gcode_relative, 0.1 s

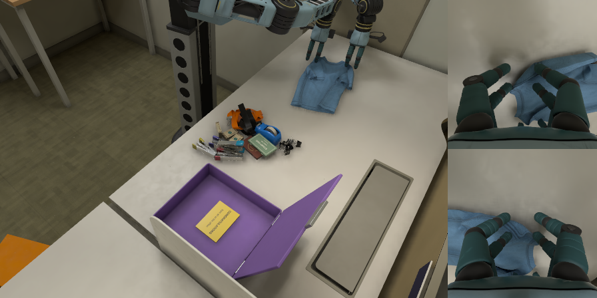R 381 168 785, -5 -6 -100, -16 99 -5, 36, tips 19 -26 131, 19 26 131, -19 26 131, -19 -26 131. L 539 198 786, 6 -14 -99, 3 -99 15, 36, tips 19 26 131, 19 -26 131, -19 -26 131, -19 26 131. Base. Camera 611 -1036 1563, -31 56 -77, 88 48 0

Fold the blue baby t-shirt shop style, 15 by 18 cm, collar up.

T1 G91 G1 X0.0 Y-0.2 Z12.1 A0.7 B0.2 C1.2 S36.1
T2 G91 G1 X0.4 Y-0.1 Z12.0 A0.5 B0.0 C1.2 S35.6
